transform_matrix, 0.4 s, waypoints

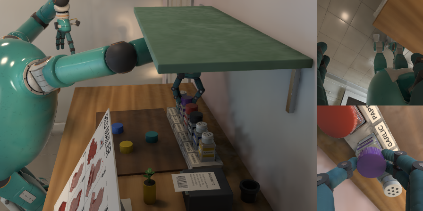R 487 -487 120, -1 0 -100, -51 86 1, 33, tips 0 -25 145, 12 25 146, -12 26 147. L 321 197 195, 0 1 -100, 0 -100 -1, 126, tips 0 75 145, 12 -74 147, -12 -74 147. Base. Camera -330 -1384 617, 56 73 -40, 80 -61 0
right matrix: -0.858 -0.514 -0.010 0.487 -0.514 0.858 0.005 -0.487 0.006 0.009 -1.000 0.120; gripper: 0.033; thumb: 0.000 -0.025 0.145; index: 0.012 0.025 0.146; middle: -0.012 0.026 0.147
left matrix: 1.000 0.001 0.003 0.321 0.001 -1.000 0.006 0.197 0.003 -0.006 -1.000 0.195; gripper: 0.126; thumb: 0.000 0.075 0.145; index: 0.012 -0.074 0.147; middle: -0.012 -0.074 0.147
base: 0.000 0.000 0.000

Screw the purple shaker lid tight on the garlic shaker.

right matrix: -0.943 0.334 -0.009 0.486 0.334 0.943 0.015 -0.486 0.013 0.011 -1.000 0.120; gripper: 0.018; thumb: 0.000 0.008 0.129; index: 0.012 -0.001 0.136; middle: -0.012 -0.002 0.136
